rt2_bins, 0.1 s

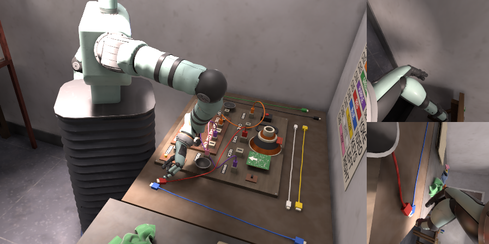R 172 -352 859, -71 2 -71, -3 -100 0, 21, tips 13 16 105, 12 63 106, 5 37 62. L 52 303 710, 94 1 35, -27 -61 74, 81, tips 13 10 103, 18 -89 104, 3 -90 105. Base. Camera 71 -1136 1613, 16 81 -56, 98 -17 4

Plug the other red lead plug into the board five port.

0 128 130 119 128 128 139 189 128 128 128 128 128 128 128 128 128 128 128 128 128 128 128 0 128 128 128 128 128 128 128 128 128 128 128 128
